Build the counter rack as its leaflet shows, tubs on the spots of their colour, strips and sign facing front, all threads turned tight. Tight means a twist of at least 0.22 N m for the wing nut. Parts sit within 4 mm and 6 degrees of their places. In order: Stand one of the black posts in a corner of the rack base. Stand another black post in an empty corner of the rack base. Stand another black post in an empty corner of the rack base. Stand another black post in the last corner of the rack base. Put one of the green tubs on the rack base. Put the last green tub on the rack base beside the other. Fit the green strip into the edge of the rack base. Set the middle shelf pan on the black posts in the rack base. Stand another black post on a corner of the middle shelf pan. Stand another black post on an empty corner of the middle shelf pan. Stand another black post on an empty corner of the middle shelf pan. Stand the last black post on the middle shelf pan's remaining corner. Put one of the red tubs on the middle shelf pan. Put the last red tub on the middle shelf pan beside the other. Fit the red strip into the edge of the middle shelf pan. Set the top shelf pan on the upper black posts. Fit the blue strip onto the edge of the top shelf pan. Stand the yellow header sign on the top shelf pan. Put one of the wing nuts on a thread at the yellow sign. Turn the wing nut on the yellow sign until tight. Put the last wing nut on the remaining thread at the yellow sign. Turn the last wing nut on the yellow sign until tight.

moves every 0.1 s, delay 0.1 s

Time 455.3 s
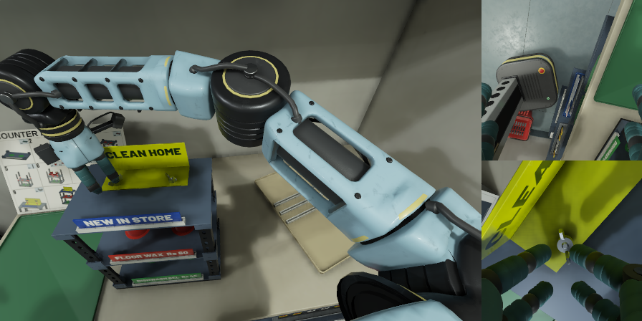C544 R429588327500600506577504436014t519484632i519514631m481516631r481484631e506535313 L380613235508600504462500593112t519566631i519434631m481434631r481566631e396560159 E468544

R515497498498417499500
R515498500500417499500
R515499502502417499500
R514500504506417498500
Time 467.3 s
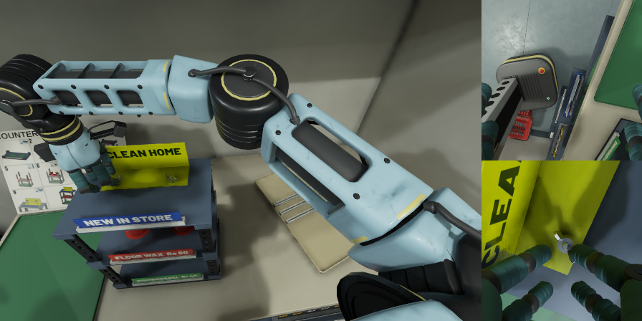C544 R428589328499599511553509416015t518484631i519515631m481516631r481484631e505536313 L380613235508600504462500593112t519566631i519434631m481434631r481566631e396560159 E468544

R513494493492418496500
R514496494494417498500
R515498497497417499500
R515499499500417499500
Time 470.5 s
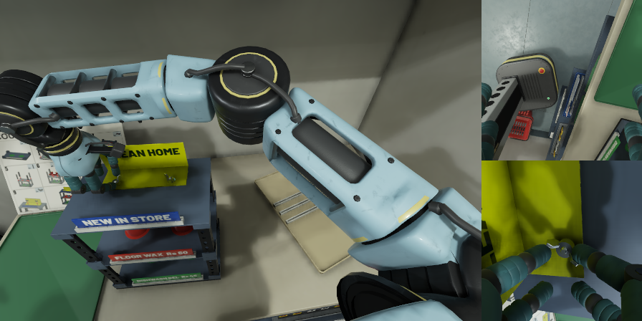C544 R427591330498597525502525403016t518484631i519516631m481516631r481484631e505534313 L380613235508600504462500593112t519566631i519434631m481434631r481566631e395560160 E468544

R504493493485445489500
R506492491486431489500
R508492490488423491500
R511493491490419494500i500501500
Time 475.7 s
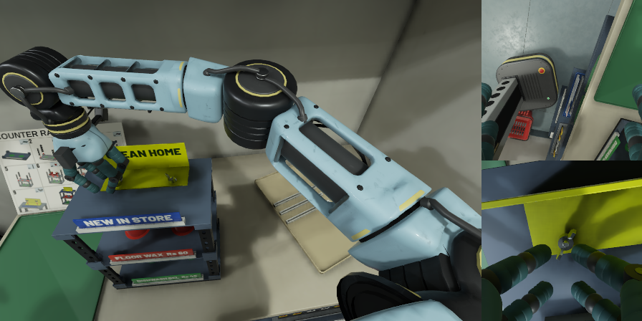C544 R432588325500600501600500507016t518484631i519516631m481516631r481484631e508538316 L380613235508600504463500593112t519566631i519434631m481434631r481566631e396560159 E468544

R514499504506417498500e513498508
R513499507509417497500e512495507
R511499509512418495500
R509500509514422493500
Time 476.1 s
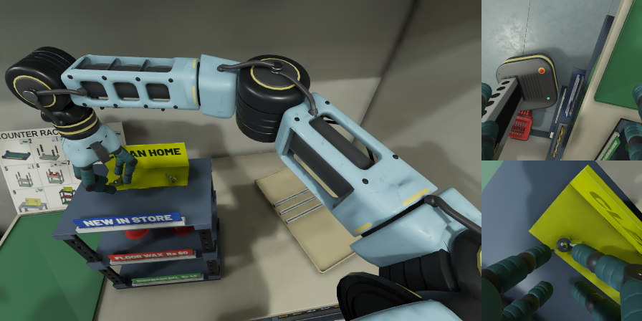C544 R436588327499600507559495581016t518484631i519516631m481516631r481484631e512538319 L380613235508600504462500593112t519566631i519434631m481434631r481566631e396560159 E468544

R506505508515434492500
R504510506515450492500
R503510503511469494500
R502507501
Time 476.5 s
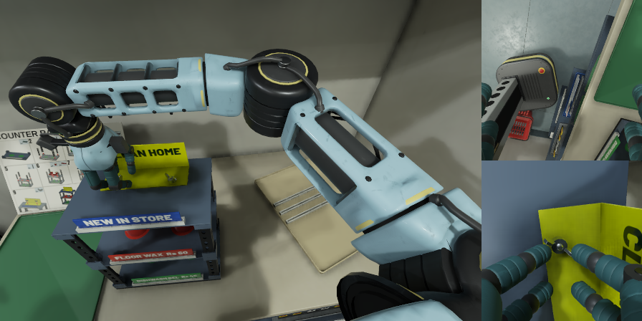C544 R437589330498598521495479598016t518484631i519516631m481516631r481484631e515537321 L380613235508600504462500593112t519566631i519434631m481434631r481566631e396560159 E468544

R502503500
R502501500501498500500
hold
hold
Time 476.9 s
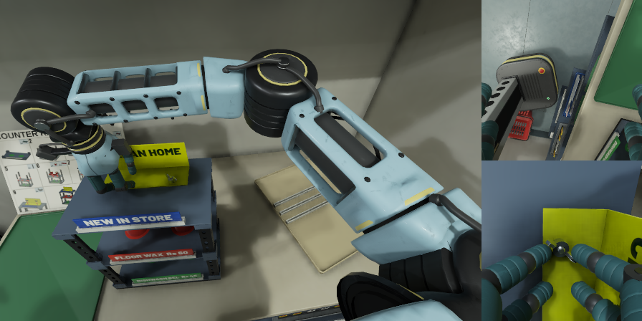C544 R437591330498597525485475596016t518484631i519516631m481516631r481484631e515537321 L380613235508600503462500593112t519566631i519434631m481434631r481566631e396560159 E468544

R501501498495509502500i500499500
R501503497491521504500t500504498i500494498m500495498r500505498
R500504494487537506500t500502500i500499500m500498500r500501500
R499503493486550507500t500503499i500495498m500496499r500504499
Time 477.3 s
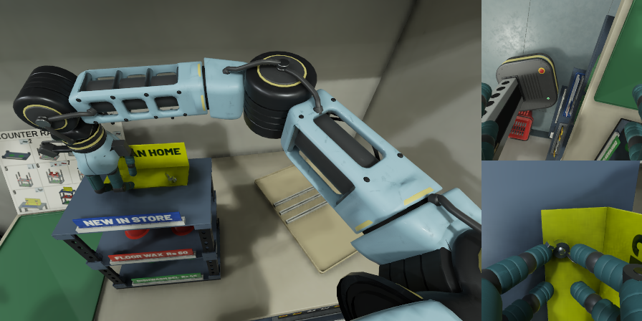C544 R437591330498598520496480598013t518485630i519514631m481514630r481486630e515537321 L380613235508600504462500593112t519566631i519434631m481434631r481566631e396560159 E468544

R498502491487559506500t500505499i500491497m500493498r500508498
R497501492488562505500t500507497i500488495m500491496r500510496
R496501492490557504500t500505498i500491496m500494497r500507497
R496500493493549502500t500504499i500493498m500498500r500502499
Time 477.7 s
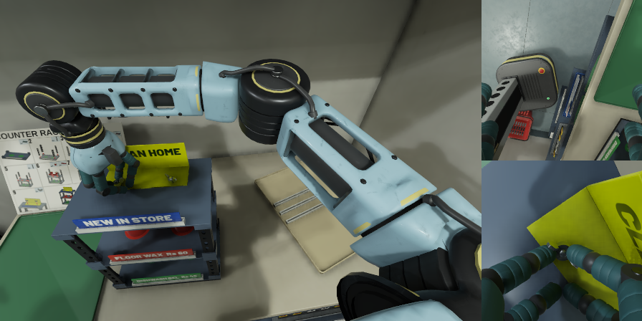C544 R436592327500600507553494584007t518488630i519511630m481508628r481493628e513540320 L380613235508600503462500593112t519566631i519434631m481434631r481566631e396560159 E468544

R496500495494542501500t500502500i500497500m500502502r500498501
R496501496496538500500t500501501i500499501m500503502r500497502
R496501497497535500500t501500500i500500501m500503501r500497502
R497502497498533500500t501500500i500501501m500503501r500497502
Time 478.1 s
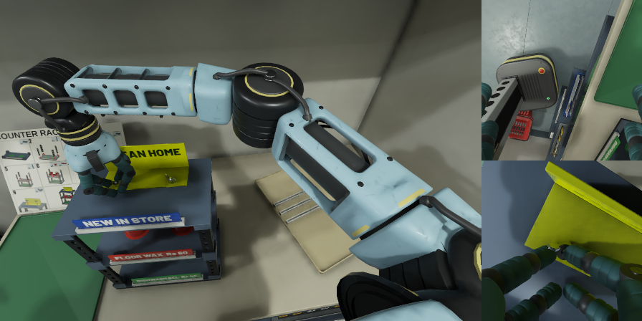C544 R434592326500600501585499552006t518488631i519510629m481509629r481492629e511540319 L380613235508600504462500593112t519566631i519434631m481434631r481566631e395560159 E468544

R497502497499531500500m500503501r500497501
R497502498499529500500t501500500i500502501m500503501
R497502498500524500500r500498500
R498502499500518500500t501500500r500498500
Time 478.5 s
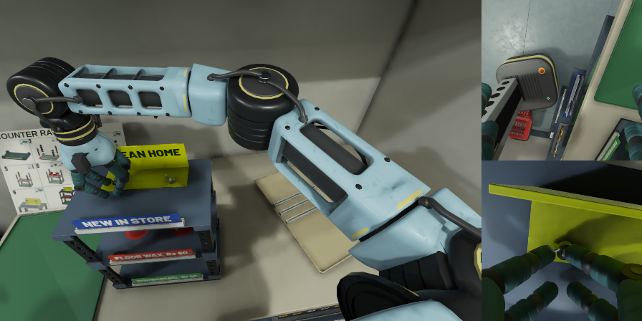C544 R432592325500600501598500522007t518487631i519510629m481512630r481489630e509540318 L380613235508600503462500593112t519566631i519434631m481434631r481566631e395560159 E468544

R499502499500514501500
R500502499499511501500t501499500i500503501
R502500500500499500500
hold
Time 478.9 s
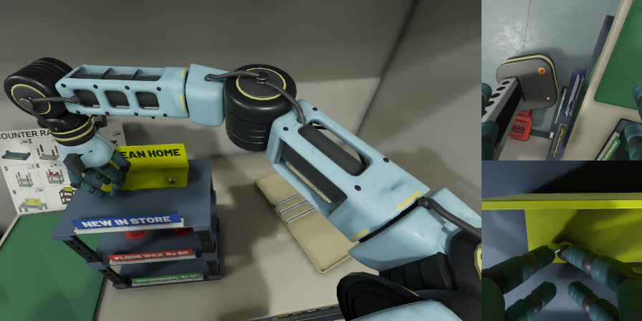C544 R432592325500600501600500507007t517487631i519511629m481513630r481487630e508540317 L380613235508600503462500593112t519566631i519434631m481434631r481566631e395560159 E468544

hold
hold
Rt501501500i500501501
hold
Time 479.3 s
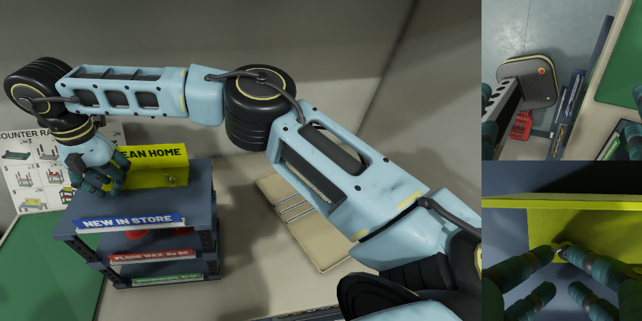C544 R432591326501600501599499512009t518486631i519511629m481513630r481487630e508540317 L380613235508600504462500593112t519566631i519434631m481434631r481566631e396560159 E468544

R504500498500494501500t500501500
R505499497499486501500t500499500i500501500r500499500
R506497498499479501500t500498500i500502500m500502500r500498500
R507494499499475501500
R507491500500474500500
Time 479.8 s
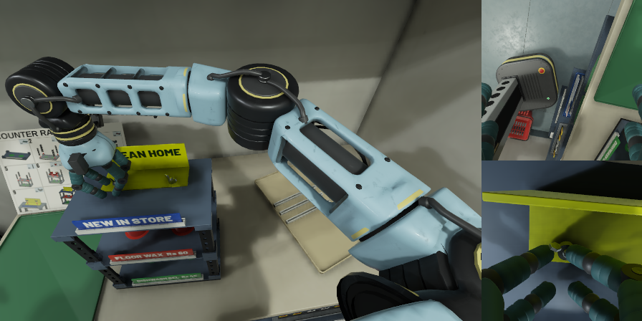C544 R433591325500600500598500522009t518486631i519511629m481513631r481486630e509540318 L380613235508600504462500593112t519566631i519434631m481434631r481566631e396560159 E468544

R507489500500474500500
R507487501501474500500
R506487501502474500500
R505489501502480500500t500499500i500502501m500501500r500499500
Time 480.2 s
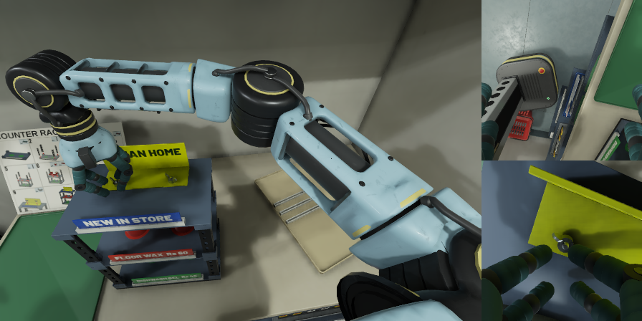C544 R434589325500600500588500548012t518485631i519513630m481515631r481485630e511539318 L380613235508600504462500593112t519566631i519434631m481434631r481566631e396560159 E468544

hold
Ri500503501
R502499500500498500500
Rr500499501
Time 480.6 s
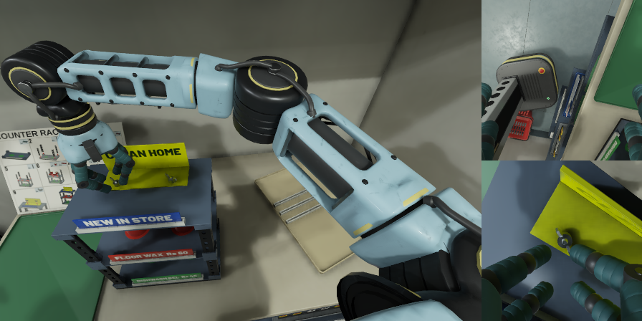C544 R435586326500600502579499562015t518484631i519515630m481516631r481484630e511538319 L380613235508600503462500593112t519566631i519434631m481434631r481566631e396560159 E468544

hold
hold
R500505499499516500500
R499510499498530500500
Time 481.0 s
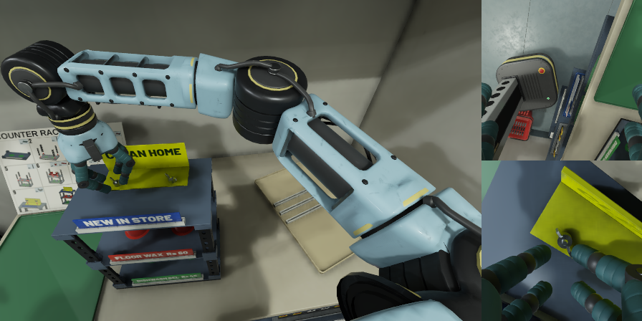C544 R435586326500600502579499561016t518484631i519516631m481516631r481483631e511538319 L380613235508600503462500593112t519566631i519434631m481434631r481566631e396560159 E468544

R498515499498531500500
R500516499
R501512499
R502507499
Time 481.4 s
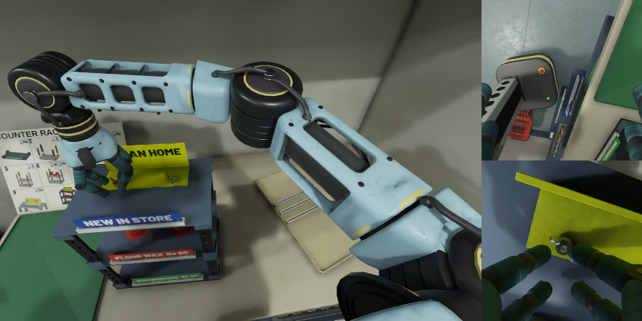C544 R434590326500600500592500539016t518484631i519516631m481516631r481483631e510540318 L380613235508600504462500593112t519566631i519434631m481434631r481566631e396560159 E468544

hold
hold
hold
R501501499500507500500r500501500
R500502499500513500500t500504499i500496499m500496499r500507498
